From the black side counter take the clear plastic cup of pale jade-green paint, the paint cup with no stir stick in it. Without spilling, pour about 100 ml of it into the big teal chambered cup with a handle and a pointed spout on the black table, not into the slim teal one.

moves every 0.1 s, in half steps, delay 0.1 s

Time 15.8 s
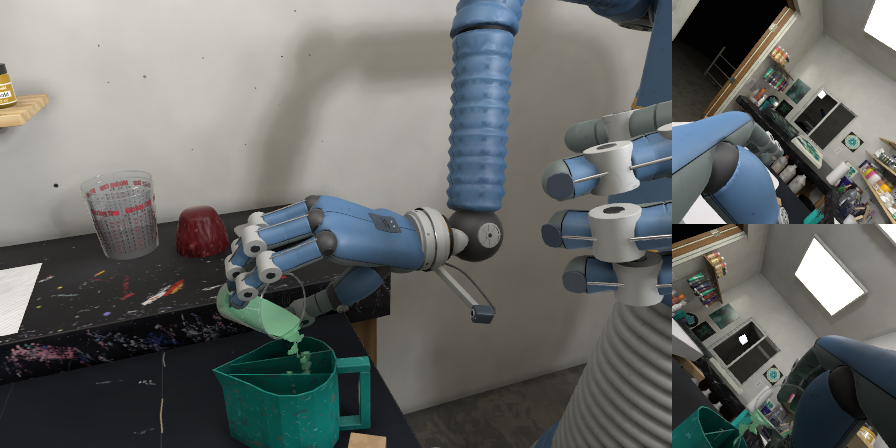C525 R472591385416553492453420463058t526530698i537614699m507613699r478608694e562488456 L543531338414527542546506589154t526517696i537333699m507332700r478331694e680459278

hold
R500496503497500497500e490512512
R499496504495500493500e482510524
R496494507490500487500
R492494509487500481500
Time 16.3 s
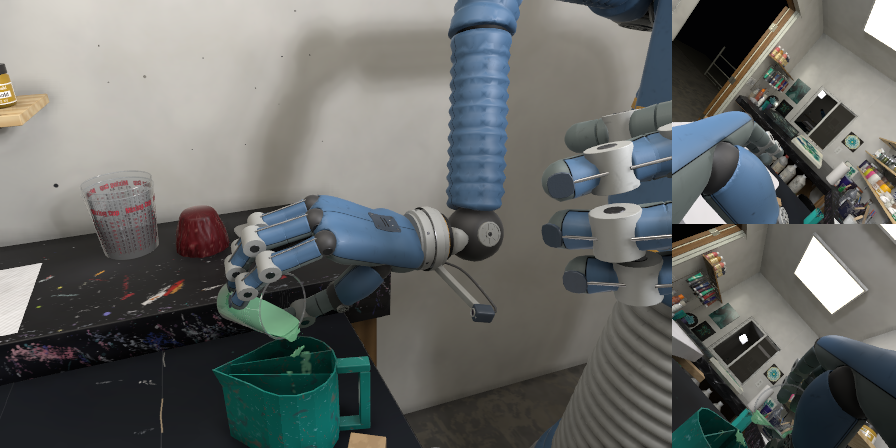C525 R472592386417555492451421465058t526530698i537614700m507613699r478608694e560487460 L543531338414527543546506589154t526517696i537333699m507332700r478331694e680459278

R491492511480498473500
R491496511477498468500
R491496511474498466500
R491496511474500466500
R490498512474500466500
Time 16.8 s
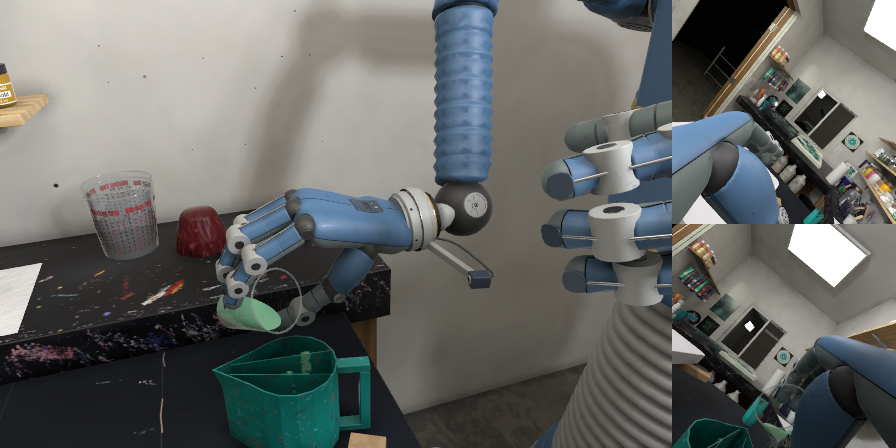C525 R470592386430569482435428476058t526530698i537614699m507613699r478608694e555481471 L543530338414527543546506589154t526517696i537333699m507332700r478331694e680459278

R486498514475500467500
R478498521474500466500
R471500526474500466500
R465500533472500464500
R462498534471498463500
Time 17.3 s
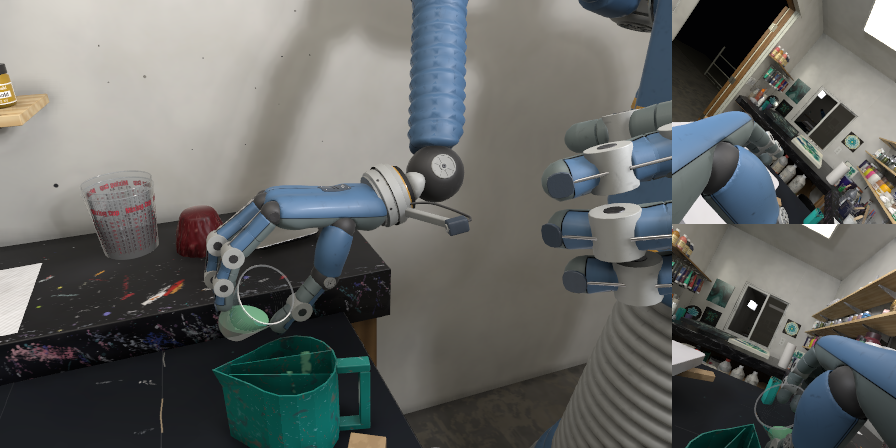C525 R467594389450580468418444489058t526530698i537614700m507613699r478608694e550478487 L543531338414527543546506589154t526517696i537333699m507332700r478331694e680459278

R461496535471498463500
R463492532472500464500
R471492526476500470500
R481492520481500476500
R489492514486500483500
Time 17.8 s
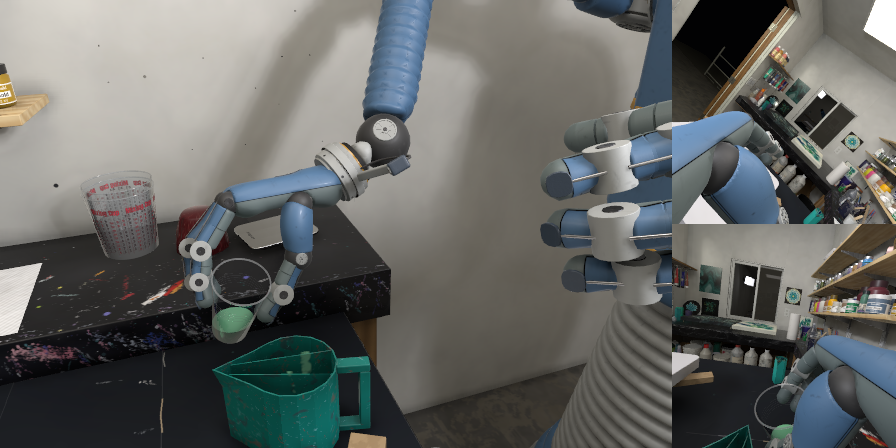C525 R461594393472583451406467497058t526530698i537614700m507613699r478608694e547479504 L543530338414527543546506589154t526517696i537333699m507332700r478331694e680459278

R494494511489500488500
hold
hold
R500496503500502500500
hold
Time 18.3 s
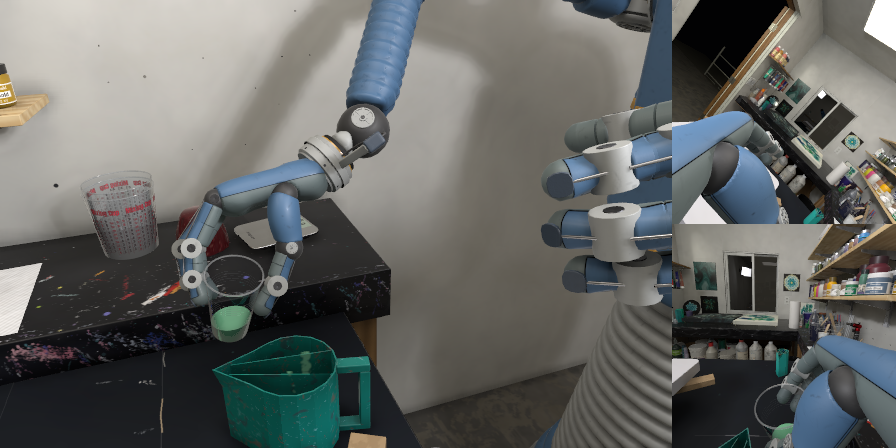C525 R459593395478582446404474498058t526530698i537614700m507613699r478608694e546480507 L543531338414527543546506589154t526517696i537333699m507332700r478331694e680459278

hold
hold
R503496503
hold
hold
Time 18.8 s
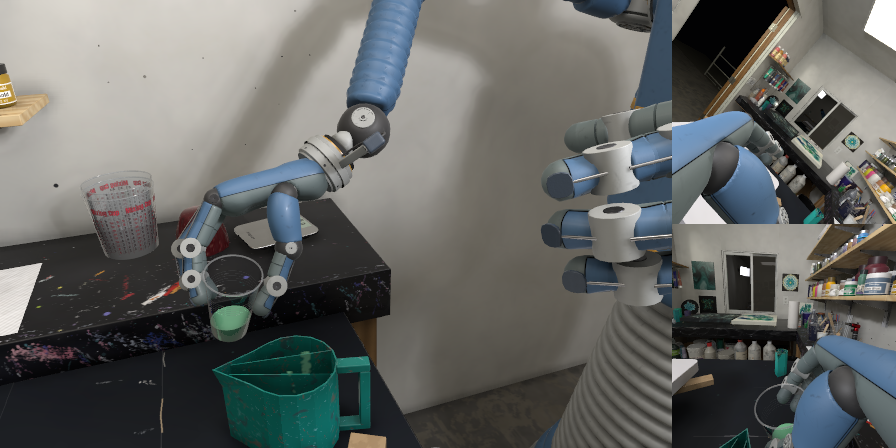C525 R459593395478582447404474499058t526530698i537614700m507613699r478608694e546479507 L543531338414527542546506589154t526517696i537333699m507332700r478331694e680459278

hold
R498498509499502502500
R494498516497506500500e496518499
R490502525496512499500e495522503
R485502534493518496500
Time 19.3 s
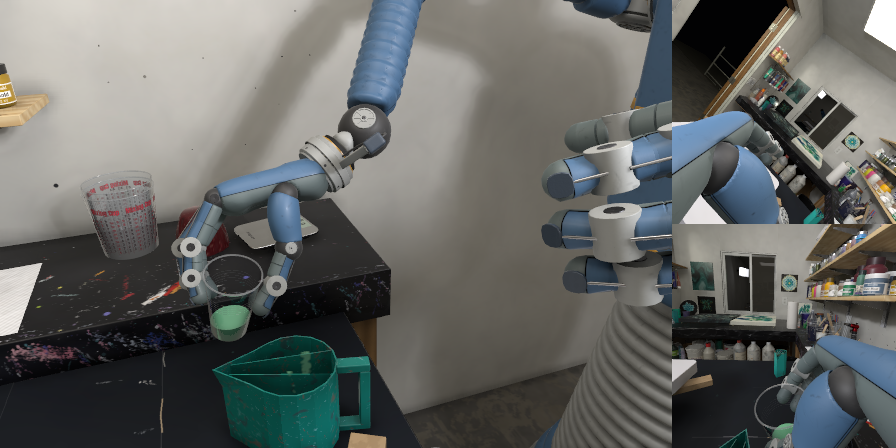C525 R459593396477581447404473501058t526530698i537614700m507613699r478608694e546480508 L543531338414527543546506589154t526517696i537333699m507332700r478331694e680459278

R479504542489524494500
R474504551486528491500
R469506557483532486500
R466506560481536485500
R464506563483538483500
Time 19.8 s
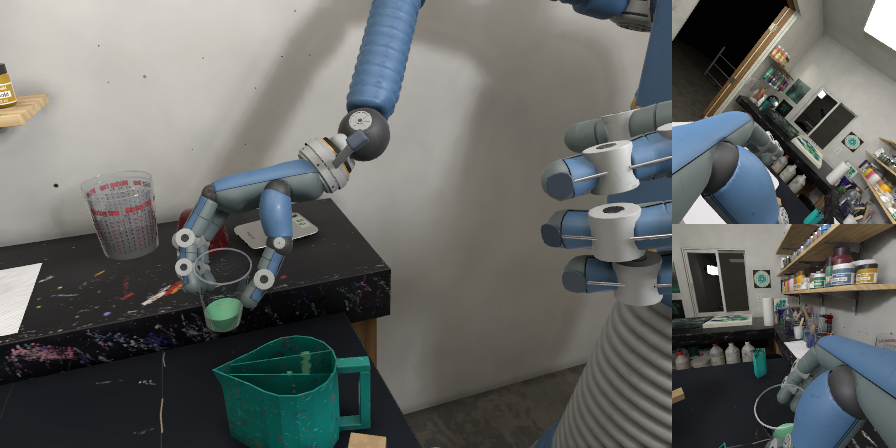C525 R453595405471578444404481523058t526530698i537614700m507613699r478608694e545482512 L543531338414527543546506589154t526517696i537333699m507332700r478331694e680459278

R464508566484540484500
R463508568489542488500
R463508570494544492500
R461506569498546496500
R460506571501548498500
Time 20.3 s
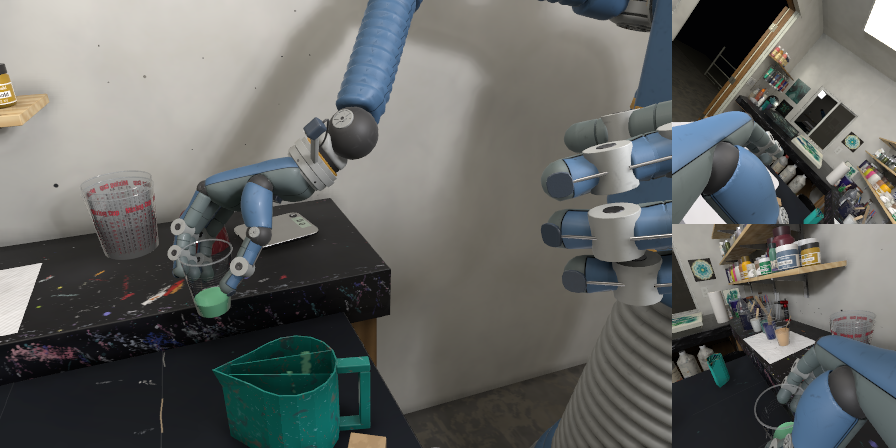C525 R444597419462575447415494552058t526530698i537614700m507613699r478608694e545484511 L543531338414527542546506589154t526517696i537333699m507332700r478331694e680459278

R461508569503546500500e497534456
R461510566503544500500e497540456
R466510560502540501500e496546458
R471510551502536501500
R477510541502528501500
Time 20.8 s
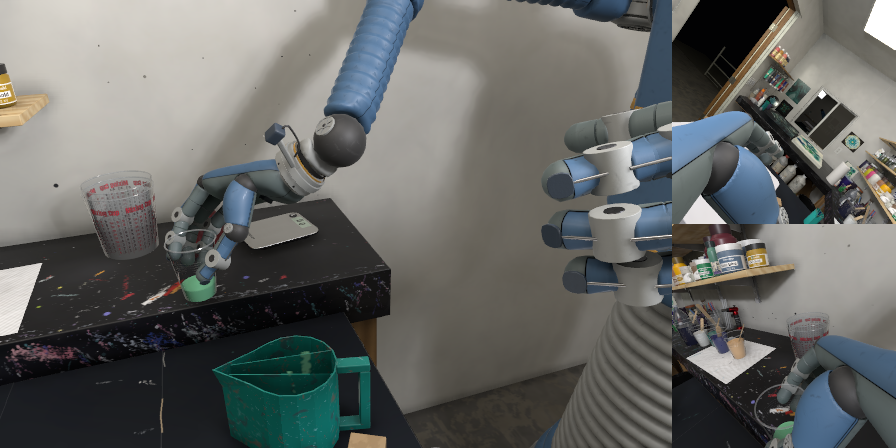C525 R434600434447576462436494577058t526530698i537614700m507613699r478608694e544489505 L543531338414527542546506589154t526517696i537333699m507332700r478331694e680459278

R483514530502522501500
R489514522502514501500
R496514515
R499510507
hold
